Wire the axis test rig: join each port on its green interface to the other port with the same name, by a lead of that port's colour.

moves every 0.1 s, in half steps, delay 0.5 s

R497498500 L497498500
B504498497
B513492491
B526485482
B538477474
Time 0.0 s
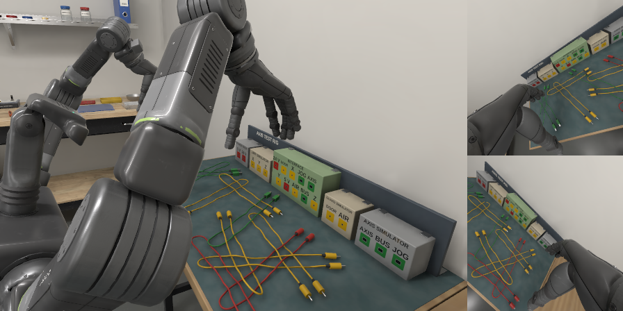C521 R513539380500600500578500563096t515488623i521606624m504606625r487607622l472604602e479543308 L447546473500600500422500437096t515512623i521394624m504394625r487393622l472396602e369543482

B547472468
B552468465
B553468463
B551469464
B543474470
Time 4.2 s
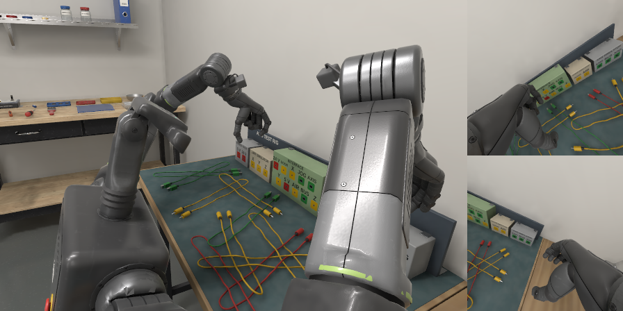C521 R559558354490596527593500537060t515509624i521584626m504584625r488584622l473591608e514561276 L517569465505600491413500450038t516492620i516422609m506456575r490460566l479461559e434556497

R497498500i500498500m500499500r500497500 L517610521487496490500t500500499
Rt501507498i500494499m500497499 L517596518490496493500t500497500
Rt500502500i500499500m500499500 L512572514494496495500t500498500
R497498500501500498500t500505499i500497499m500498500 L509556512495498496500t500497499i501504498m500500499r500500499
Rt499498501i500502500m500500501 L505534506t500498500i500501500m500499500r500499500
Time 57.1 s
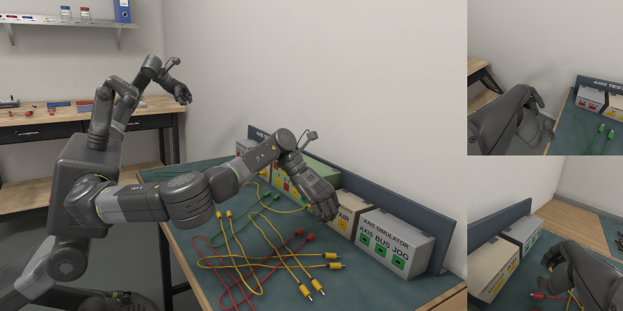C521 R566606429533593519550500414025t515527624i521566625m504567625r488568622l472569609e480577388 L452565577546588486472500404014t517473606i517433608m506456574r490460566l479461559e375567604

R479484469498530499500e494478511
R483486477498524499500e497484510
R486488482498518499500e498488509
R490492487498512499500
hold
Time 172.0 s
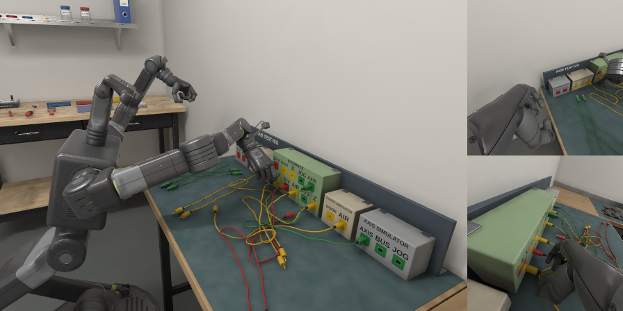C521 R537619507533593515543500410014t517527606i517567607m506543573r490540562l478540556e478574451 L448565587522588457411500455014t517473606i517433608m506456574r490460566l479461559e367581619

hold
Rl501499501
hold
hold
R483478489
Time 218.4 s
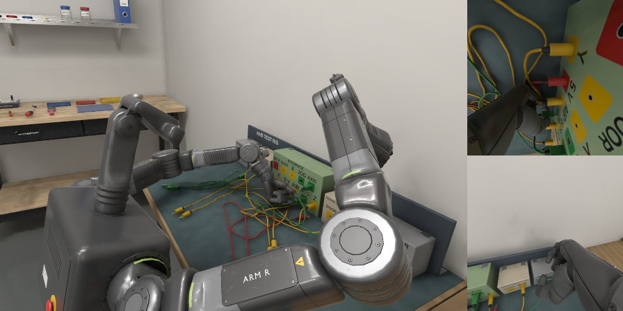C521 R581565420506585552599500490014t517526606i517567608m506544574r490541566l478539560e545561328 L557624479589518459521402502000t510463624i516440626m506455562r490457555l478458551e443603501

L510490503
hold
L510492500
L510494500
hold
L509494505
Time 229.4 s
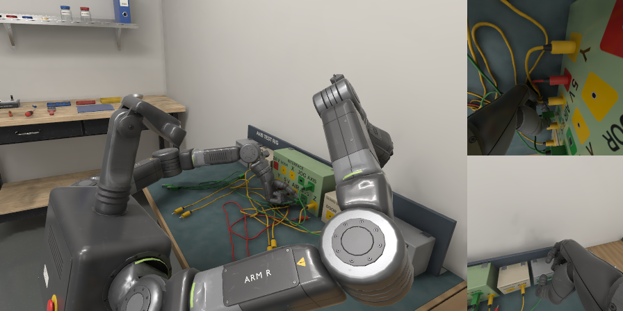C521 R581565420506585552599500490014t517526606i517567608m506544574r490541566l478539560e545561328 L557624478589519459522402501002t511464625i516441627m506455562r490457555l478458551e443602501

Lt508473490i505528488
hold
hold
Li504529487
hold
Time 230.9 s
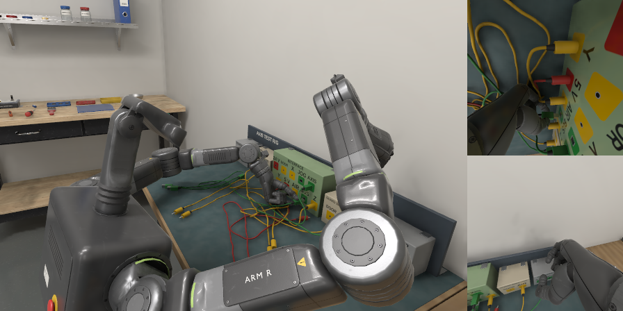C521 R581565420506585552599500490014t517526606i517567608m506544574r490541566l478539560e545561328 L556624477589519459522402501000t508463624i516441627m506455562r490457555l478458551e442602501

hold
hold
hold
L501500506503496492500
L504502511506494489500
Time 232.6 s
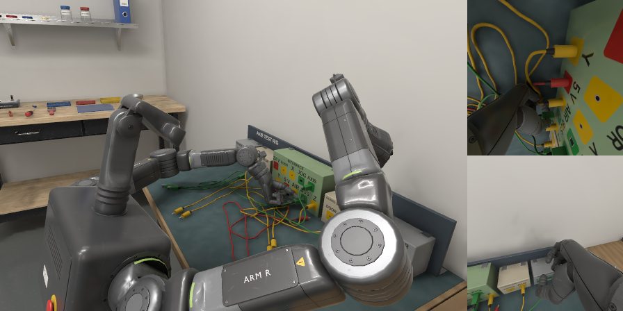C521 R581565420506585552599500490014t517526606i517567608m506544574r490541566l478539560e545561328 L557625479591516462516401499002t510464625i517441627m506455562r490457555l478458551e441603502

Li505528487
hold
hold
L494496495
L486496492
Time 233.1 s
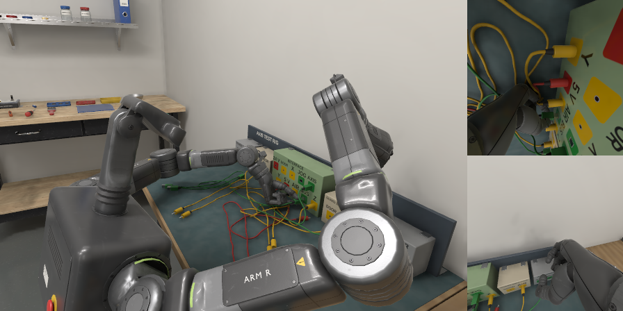C521 R581565420506585552599500490014t517526606i517567608m506544574r490541566l478539560e545561328 L557625479591516462516401499001t509464624i517442627m506455562r490457555l478458551e441603502

L480498490t509476491i504524489
L480498490t508483495i502517494
L486498492t508486496i502515495
hold
hold
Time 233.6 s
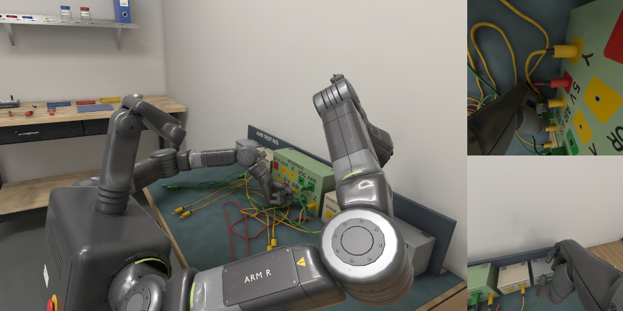C521 R581565420506585552599500490014t517526606i517567608m506544574r490541566l478539560e545561328 L557625479591516463516401499000t508464624i516442626m506455562r490457555l478458551e440603502

hold
hold
hold
hold
hold
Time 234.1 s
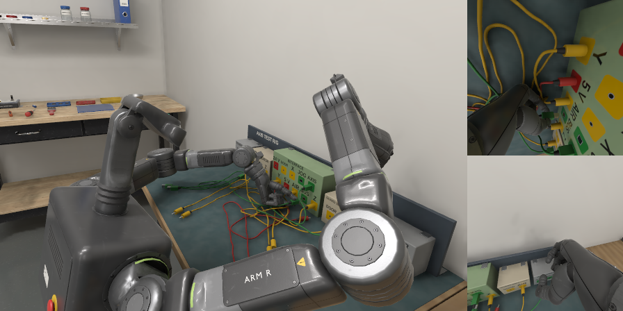C521 R581565420506585552599500490014t517526606i517567608m506544574r490541566l478539560e545561328 L554625477591516463516401498002t510465625i516441627m506455562r490457555l478458551e438603503

L505496496500496500500e504466498
L511492499500492500500e506438495
L513490503500492500500e508446493
L510494507e509480495
L508500506
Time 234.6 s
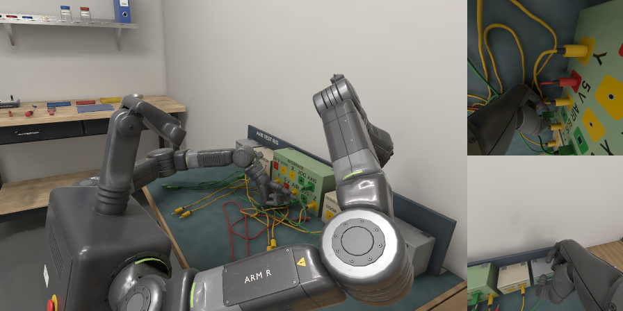C521 R581565420506585552599500490014t517526606i517567608m506544574r490541566l478539560e545561328 L554625477591516463516401499002t510465625i516441627m506455562r490457555l478458551e438603503

L508498506
L506496502
Lt507483495i503518493
Lt507480494i504521492
Lt507478493i504523491
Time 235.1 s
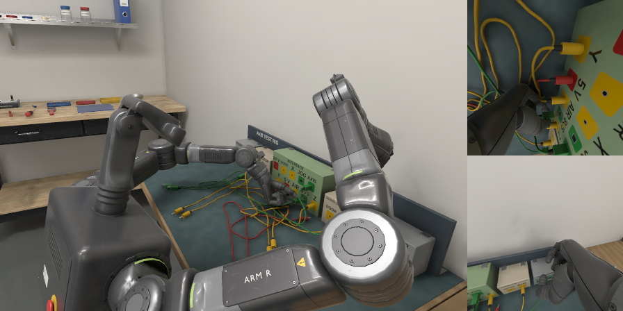C521 R581565420506585552599500490014t517526606i517567608m506544574r490541566l478539560e545561328 L556624478593516466517401499002t510465625i516441627m506455562r490457555l478458551e439595502

Lt507476491i502525489
Lt508475490i502527488
Lt510473489i506528487
L500496500i504528487
hold
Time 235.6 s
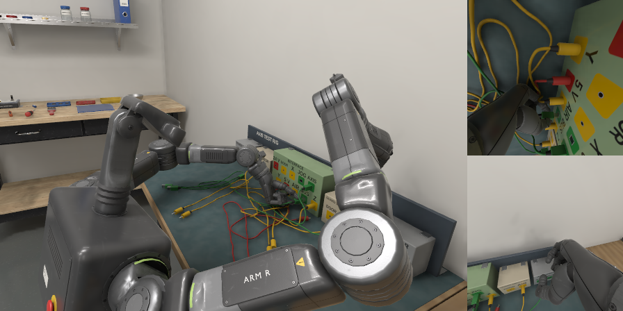C521 R581565420506585552599500490014t517526606i517567608m506544574r490541566l478539560e545561328 L557624478593516466517401499001t510464624i518441627m506455562r490457555l478458551e440595502

hold
hold
L492496497
L488496493
L481496488t510477492i503525490e485478503
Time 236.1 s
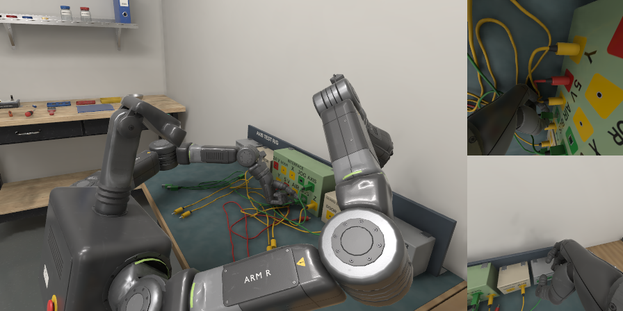C521 R581565420506585552599500490014t517526606i517567608m506544574r490541566l478539560e545561328 L557624478593516466517401499000t507463624i516442626m506455562r490457555l478458551e440595502

L480496490t509484495i501518493e487460500
L485496493t509487497i502515495e491462498
Le498488499
Lt508485496
hold
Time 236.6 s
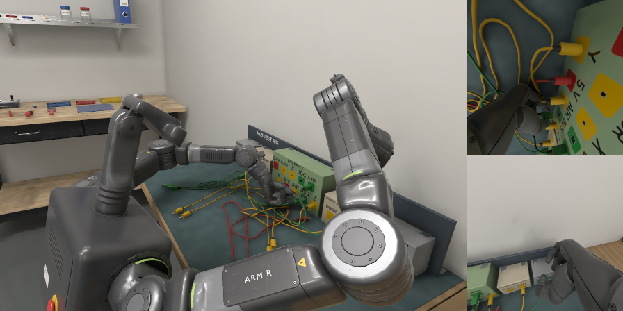C521 R581565420506585552599500490014t517526606i517567608m506544574r490541566l478539560e545561328 L556624478593516466517401499000t507463624i517442627m506455562r490457555l478458551e439595502

hold
hold
hold
hold
hold
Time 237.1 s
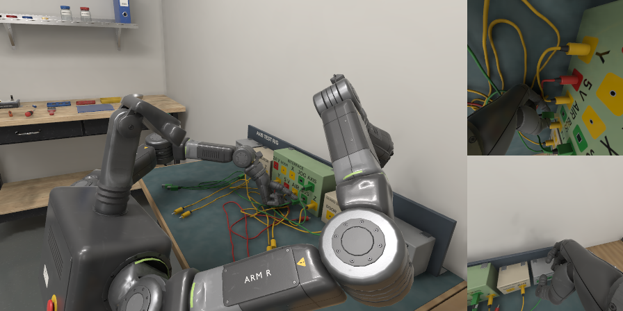C521 R581565420506585552599500490014t517526606i517567608m506544574r490541566l478539560e545561328 L554624477593516466517401499001t510464625i518441627m506455562r490457555l478458551e437589503

hold
L497498500
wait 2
L497498500
L499498504498500503500
L503496512493502512500
L507494513491502515500
L510494510
L509498505
L508498506
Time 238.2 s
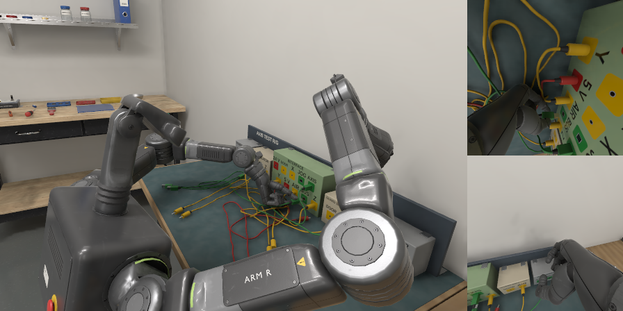C521 R581565420506585552599500490014t517526606i517567608m506544574r490541566l478539560e545561328 L554624477593516466517401499001t510464625i518441627m506455562r490457555l478458551e437589503

L506496505
hold
Lt507483494i501518493
Lt507480494i501521492
Lt507478492i502523490
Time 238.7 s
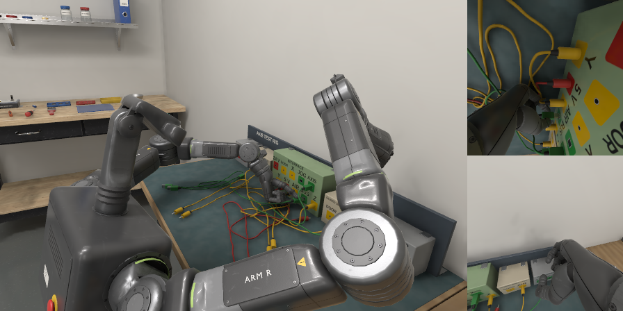C521 R581565420506585552599500490014t517526606i517567608m506544574r490541566l478539560e545561328 L556624479591521465524403504001t510464625i518441627m506455562r490457555l478458551e441590501

Lt508475491i504525489
Lt508473489i505527488
Lt508472489i505528488
Lt509472489
hold
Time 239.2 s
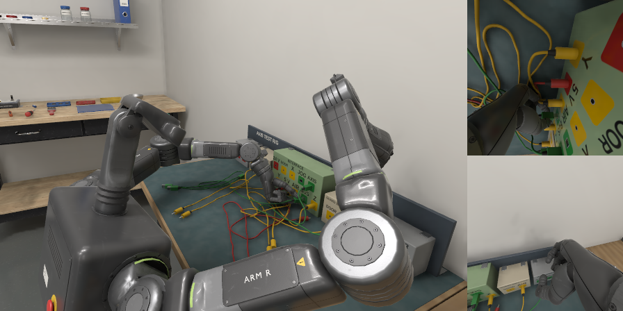C521 R581565420506585552599500490014t517526606i517567608m506544574r490541566l478539560e545561328 L557624480591521465524403504002t509465625i516442627m506455562r490457555l478458551e442590501

hold
L492496497
L486496492
L480496490
L480496490t509476491i503525489
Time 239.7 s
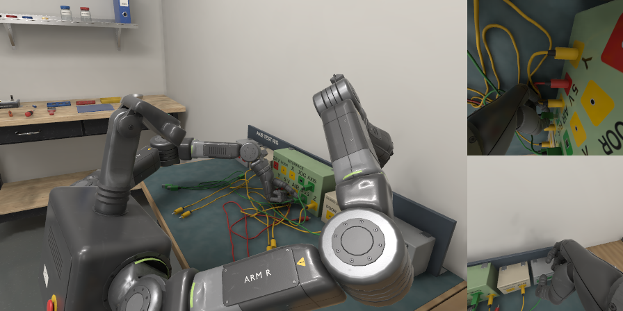C521 R581565420506585552599500490014t517526606i517567608m506544574r490541566l478539560e545561328 L557624480591521465524403504000t508464624i517442627m506455562r490457555l478458551e442590501

L485498493t508483495i502518493
Lt508485496i501515494
hold
L498498499
Li502516495
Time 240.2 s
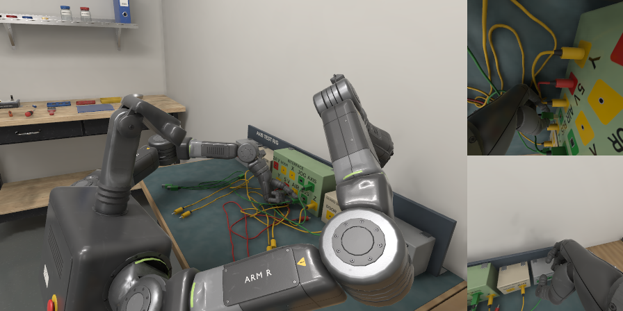C521 R581565420506585552599500490014t517526606i517567608m506544574r490541566l478539560e545561328 L555624478591521465524403504000t508464624i517442627m506455562r490457555l478458551e440590501

hold
hold
hold
L509502495505496496500e506492495
L517506491509492492500e511470489
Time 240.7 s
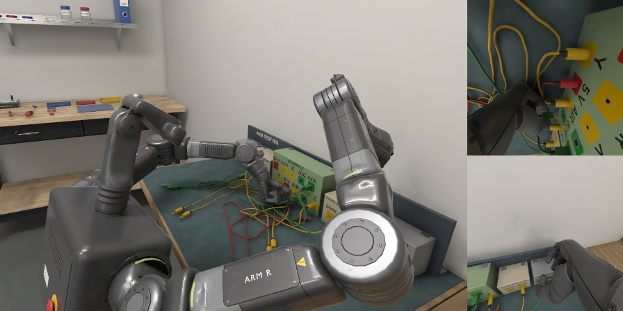C521 R581565420506585552599500490014t517526606i517567608m506544574r490541566l478539560e545561328 L554624478591521465524403504002t509465625i516442626m506455562r490457555l478458551e438590502

L518504493509494492500e514470488
L512498501e509484492
L508498506
L508498506
hold
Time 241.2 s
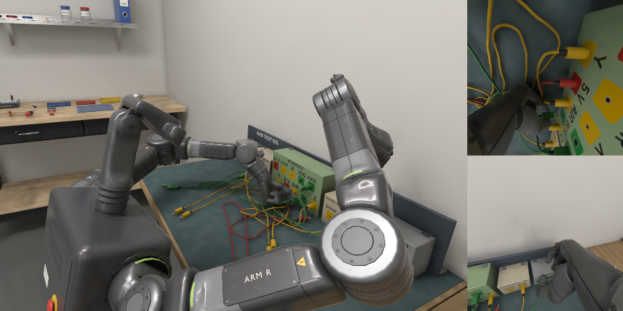C521 R581565420506585552599500490014t517526606i517567608m506544574r490541566l478539560e545561328 L554624478592521466523403503002t510465625i516441627m506455562r490457555l478458551e439589502

Lt507482494i503519493
Lt507479494i503521492
Lt508477492i504523490
Lt509475491i505525489
Lt509472490i505528488
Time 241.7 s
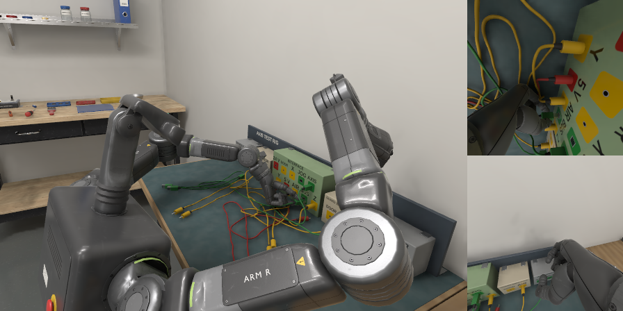C521 R581565420506585552599500490014t517526606i517567608m506544574r490541566l478539560e545561328 L557625477593519468520402500002t509465625i516441627m506455562r490457555l478458551e441585500

Lt509471489i505528488
Li505528487
Li505529487
hold
hold
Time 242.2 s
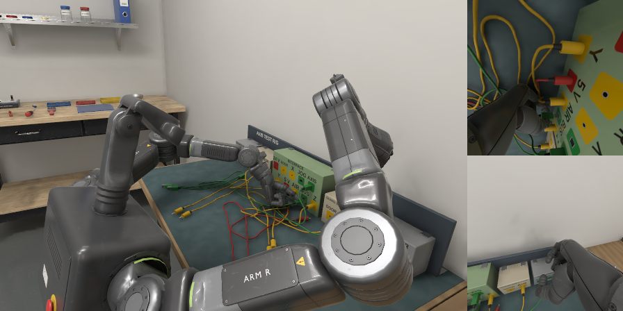C521 R581565420506585552599500490014t517526606i517567608m506544574r490541566l478539560e545561328 L558625478593519468520402500001t508465625i516442626m506455562r490457555l478458551e441585500

L495496496
L489496491
L481496488e489482501
L479496489t510479493i504522491e488472499
L485496493t509485496i503516495e494480498
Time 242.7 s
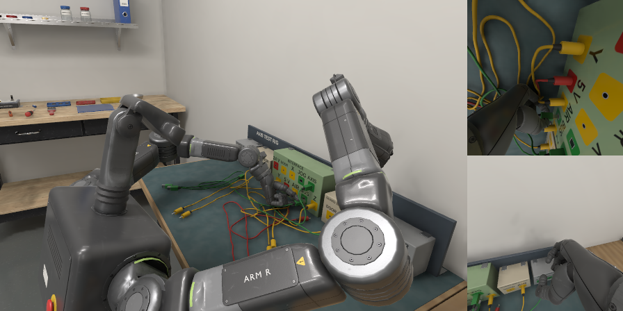C521 R581565420506585552599500490014t517526606i517567608m506544574r490541566l478539560e545561328 L558625478593519469520402500000t507464624i516442627m506455562r490457555l478458551e441585500

Le498494499
hold
hold
hold
hold
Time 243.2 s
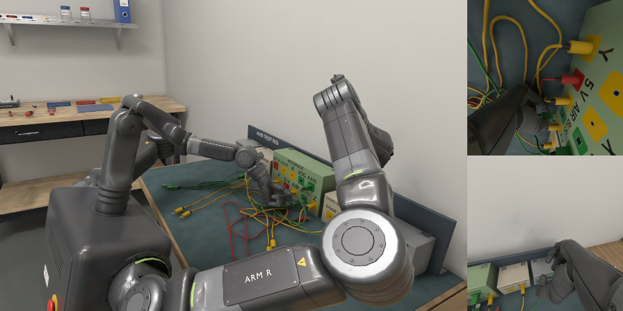C521 R581565420506585552599500490014t517526606i517567608m506544574r490541566l478539560e545561328 L555625476593519469520402500000t507464624i516442627m506455562r490457555l478458551e439582500

hold
L483490492498500499500e492476497
L470482487496500499500e481458495
L459468488488500496500e464468505
L460460497479500494500e454500517
L465456509473500492500e456526524
L478454519469500491500t507485496
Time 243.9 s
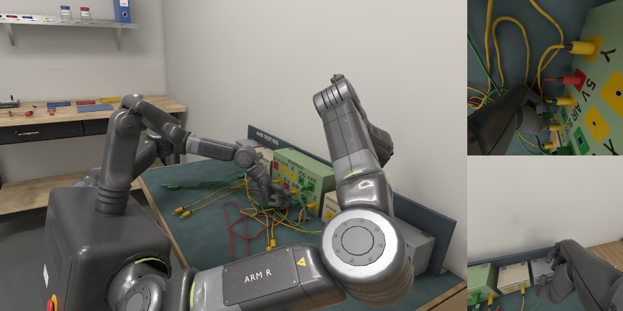C521 R581565420506585552599500490014t517526606i517567608m506544574r490541566l478539560e545561328 L555625476593519469520402500001t509464625i517441627m506455562r490457555l478458551e438581500

L494452528469500491500t507484496
L504460531473500492500t507485496
L518476526482500494500
L527490521
L521498511496500499500
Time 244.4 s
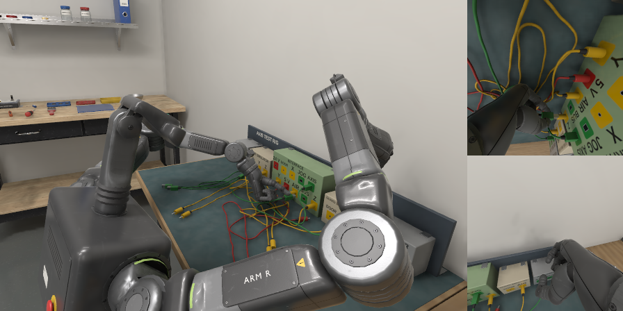C521 R581565420506585552599500490014t517526606i517567608m506544574r490541566l478539560e545562328 L547619474594513467517402509001t509464625i517441627m506455562r490457555l478458551e430577502

hold
hold
hold
hold
hold
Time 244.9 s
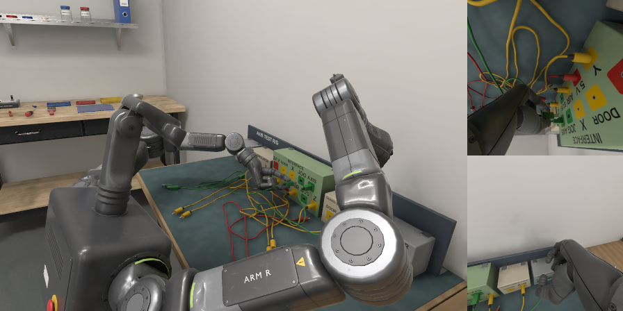C521 R581565420506585552599500490014t517526606i517567608m506544574r490541566l478539560e545561328 L549610481594500466511405530002t509465625i517442627m506455562r490457555l478458551e429585505

hold
hold
hold
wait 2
L506500502508490499500
L514500505516480499500t507483495i502517494
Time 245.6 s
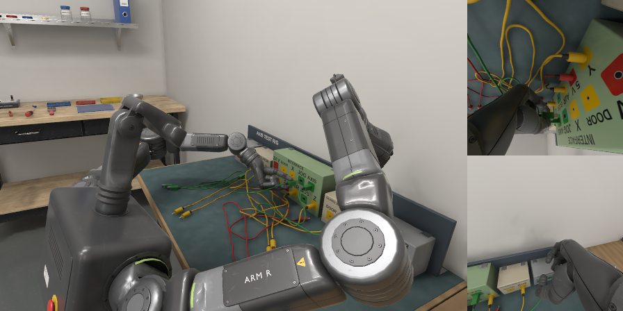C521 R581565420506585552599500490014t517526606i517567608m506544574r490541566l478539560e545561328 L550610482594500466511406531002t509465625i517442627m506455562r490457555l478458551e430585504

L515498504514482498500
L512496504
L508498506i501517494
L507498508
L503498502
hold
Lt507482495i502518494
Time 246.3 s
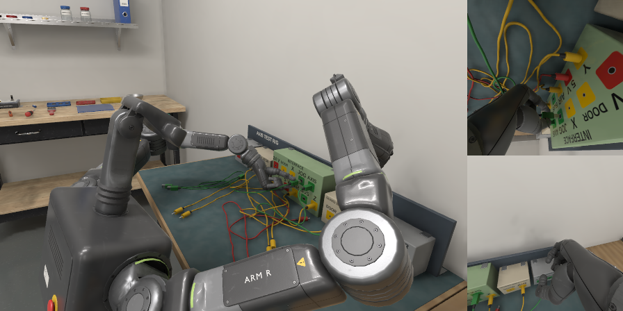C521 R581565420506585552599500490014t517526606i517567608m506544574r490541566l478539560e545561328 L553610483597501475508403525001t509465625i518442627m506455562r490457555l478458551e430581503

L500498500t507483495i502517494
hold
Lt507481494i502520493
Lt507478493i502522492
Lt508476492i502525490
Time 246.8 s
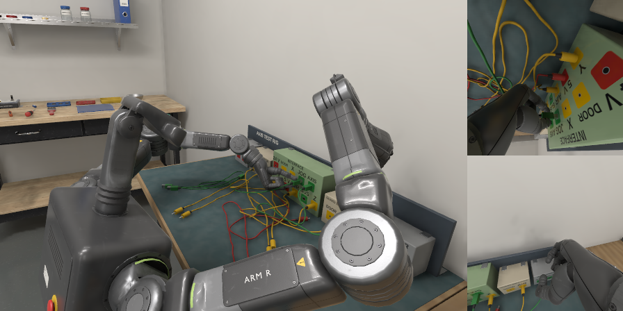C521 R581565420506585552599500490014t517526606i517567608m506544574r490541566l478539560e545561328 L554610484597501475508403525001t509465625i517442627m506455562r490457555l478458551e432581503

Lt508474490i500527488
Lt507472489i499529487
Lt508474490i503528488
Lt508481494i502520492
Lt508484496i501518494
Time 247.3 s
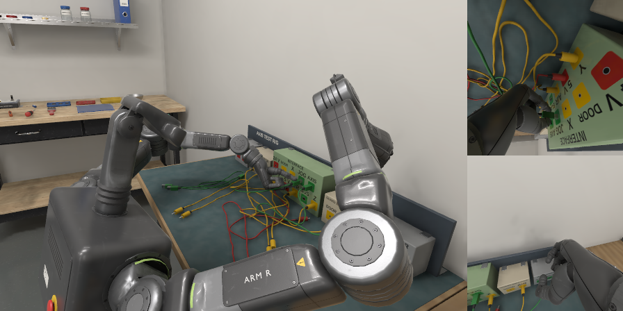C521 R581565420506585552599500490014t517526606i517567608m506544574r490541566l478539560e545561328 L554610484597502475508403525000t510463625i522442628m506455562r490457555l478458551e432581503

L500492500i502518494
L503490502
L505490504
L508492503500500500500t508480494i504521493
Lt508478492i504524491
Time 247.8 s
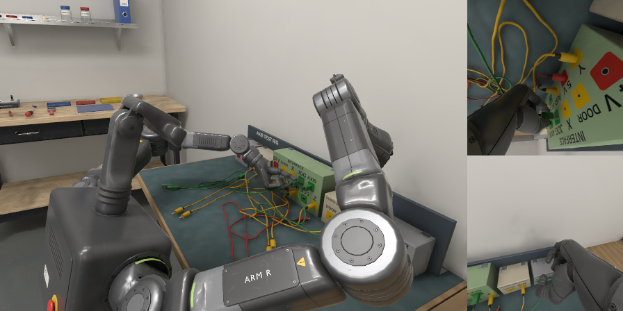C521 R581565420506585552599500490014t517526606i517567608m506544574r490541566l478539560e545561328 L554610484597501476508403525001t507464625i516442627m506455562r490457555l478458551e432581503

Lt508475492i504526490
Lt508474490i502529488
Lt508472489i502532486
Lt509470488
Li506532486
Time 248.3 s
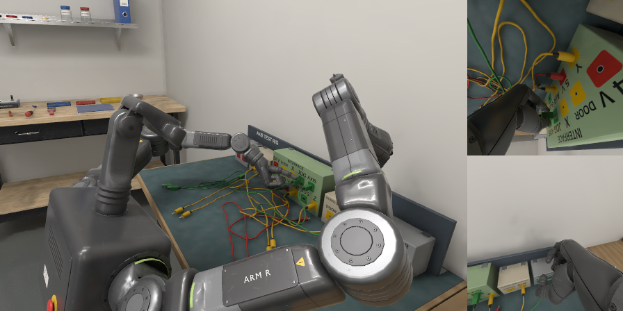C521 R581565420506585552599500490014t517526606i517567608m506544574r490541566l478539560e545561328 L555610485597502475508403525001t509464625i516441627m506455562r490457555l478458551e433581502

Lt509471488
hold
hold
Lt509474490i505529488m500500501r500500501
L498494499t508488495i502515494m500499503r500502504l500500502
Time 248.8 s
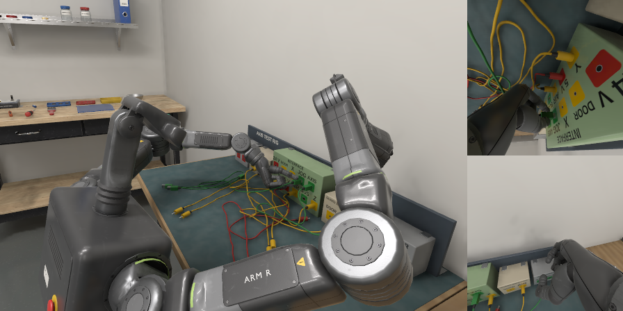C521 R581565420506585552599500490014t517526606i517567608m506544574r490541566l478539560e545561328 L555610485597502475509404525000t508463625i517441628m506455562r490457555l478458551e433581502

L497494498t507503499i500499498m500501508r500503508l501502504
Lt506509500i499494498m500502509r500502505l501503507
Lt507509500i500493498m500501507r500501504
L494496498i499494499m500501504r500500503l500501504
L485500491t501502500i500497500m500500502
L476504482502500501500t499500500i500500501r500500503
L471506478512502507500t499499500i500501500r500500503e488472496
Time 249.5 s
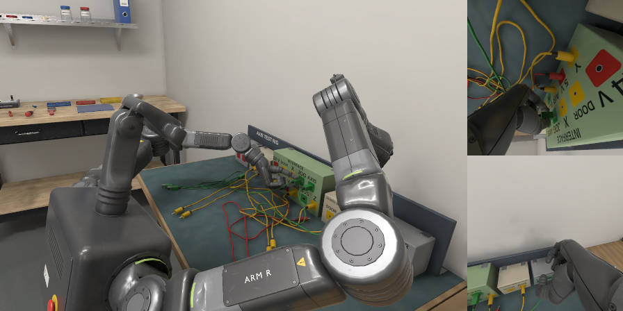C521 R581565420506585552599500490014t517526606i517567608m506544574r490541566l478539560e545561328 L556609485597502475508403525002t510465624i515440627m506455566r490459559l478459553e433581502

L474502478528506516500e502450484
L484492485554512532500e533420457
L496486492574514545500e561404431
L501484498579514548500e574408418
L502488497573512543500
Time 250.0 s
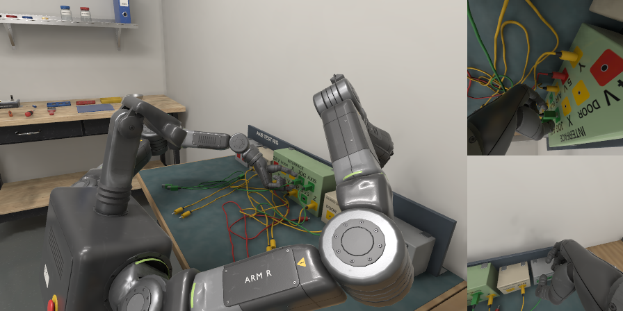C521 R581565420506585552599500490014t517526606i517567608m506544574r490541566l478539560e545561328 L553609483597502476508403525013t516473624i515433625m507457574r490460565l478461559e431580503

L502488497566512538500
L502490497565512537500r500500499
L504490495563512539500
L503492492562510538500e567496433
L505492491563510536500e565512442
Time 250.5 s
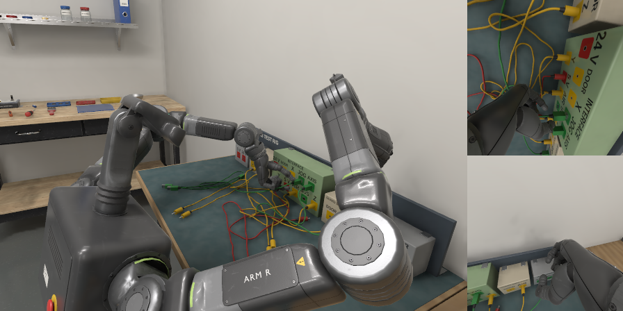C521 R581565420506585552599500490014t517526606i517567608m506544574r490541566l478539560e545561328 L550610480589538476533408480012t515472624i515434625m507457574r490460567l479461559e438562492

L503496492563512536500t500497500i500501500e563526450
L503496492563512536500t500495500i500504500e561532454
L502498491557510534500e558540461
L502496494539506522500t500495500i500504500e536534480
Lt499496500i500504500
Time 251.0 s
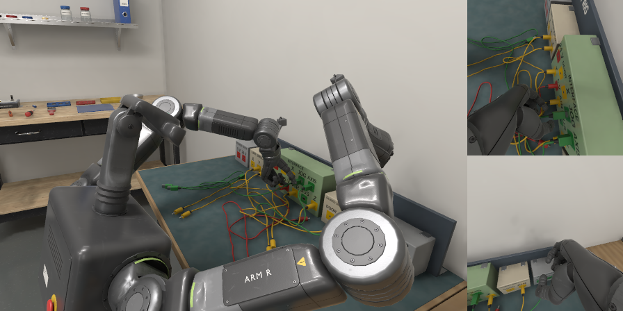C521 R581565420506585552599500490014t517526606i517567608m506544574r490541566l478539560e545561328 L551609480570572498553447434012t515472624i515434625m507457574r490460566l479461559e453553474

Lt499496500i500504500e509516505
Lt500496500i501504500
Lt500495500i500504500e504518511
L499496502t500495500i500504500
Lt500495500i500504500
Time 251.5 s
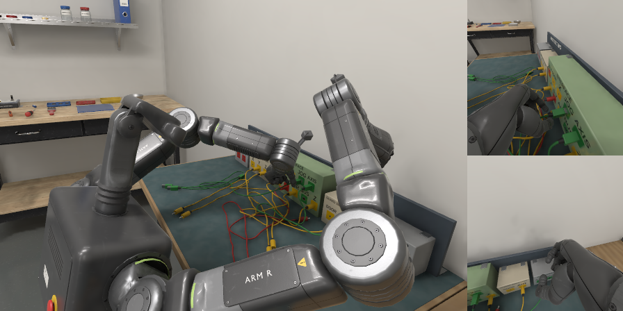C521 R581565420506585552599500490014t517526606i517567608m506544574r490541566l478539560e545561328 L551609479549582530553499415005t515467624i515438625m507457574r490460566l479461559e466560464

Lt501490497i502510497m500500499r500500499
Lt503480492i504520492m500500497r500500497l501499498
Lt504473487i505527487
Lt504473487i504528486m500500497r500500497l501499497
Lt503472486i502529485m500500497r500500497
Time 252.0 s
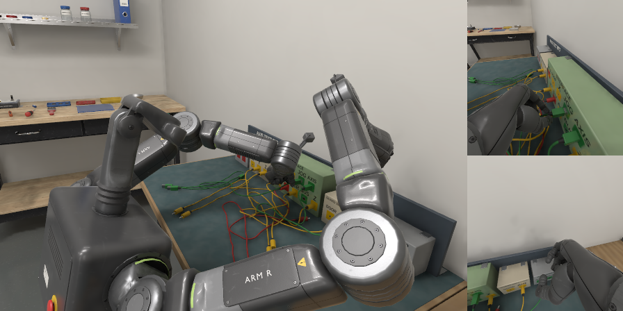C521 R581565420506585552599500490014t517526606i517567608m506544574r490541566l478539560e545561328 L551609480548582531553500415000t515461625i516442626m507457574r490460566l479461559e467563466

Lm500500497r500500497l500500498
L500498500m500500497r500500497l500500498e504514505
L504496501m500500497r500500497l500500498e508518503
L509496502e512522501
L512494504m500500497r500499497l500499498e512518497
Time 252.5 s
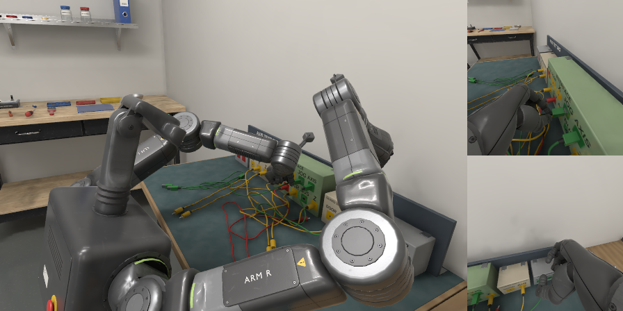C521 R581565420506585552599500490014t517526606i517567608m506544574r490541566l478539560e545561328 L551609480549582531554500416000t514459624i517444626m507456571r490460563l479460557e467563466

L515498507e512520497
L518500509e515524497
L520500507m500499498r500499499l500499498e514522495
L515498507e510516497
L512498507
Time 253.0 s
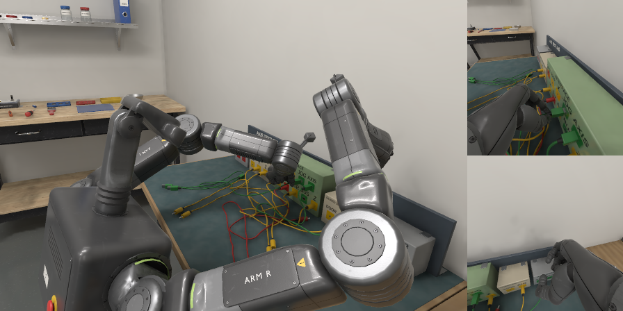C521 R581565420506585552599500490014t517526606i517567608m506544574r490541566l478539560e545561328 L552609480548582531554500416000t513458624i516443626m507456566r490460559l479460554e468565466

Lr499499499
hold
hold
hold
L498498506t507478490i505528487m500500501r500499501l500500501
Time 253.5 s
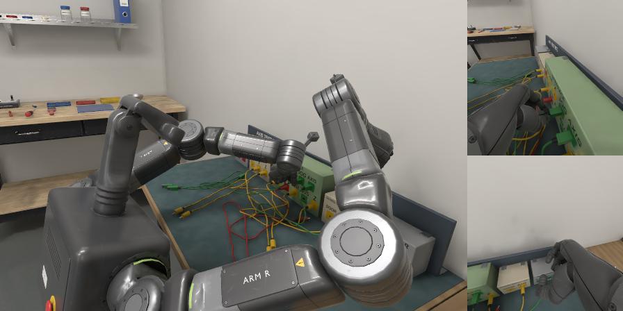C521 R581565420506585552599500490014t517526606i517567608m506544574r490541566l478539560e545561328 L554609480548582531554500416000t511457623i516442626m507456563r490459557l478459551e470569466

L489498504t506492496i503515494m500502503r500500503e490502520
L489498504t505508500i500499498m500500506r500502508l501502505e490506520
L490494503t504506501i499500500m500501506r500502505l501503507e496508515
L484476495t503511501i499494500e494498511
L473458486t502514501i499490500m500500502r500500502l500501504e485486509
L460450479t500510501i499492500m500500502e478472509
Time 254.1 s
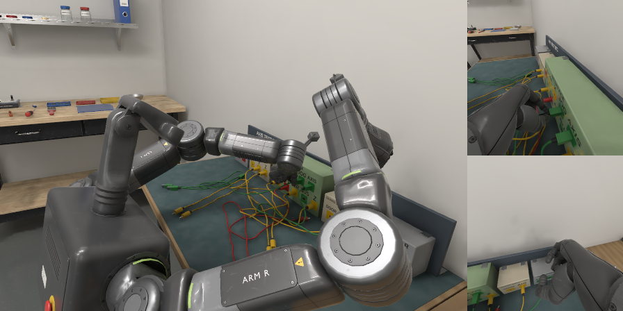C521 R581565420506585552599500490014t517526606i517567608m506544574r490541566l478539560e545561328 L554609480548582531554500416000t511457623i516442626m507455563r490458556l478458551e470570466

L454458477t499504500m500500502r500500502
L468474486m499500502r500500502
L485488493500500500500t500499500m499500502
Lt500499500m500500502
Lm500500502
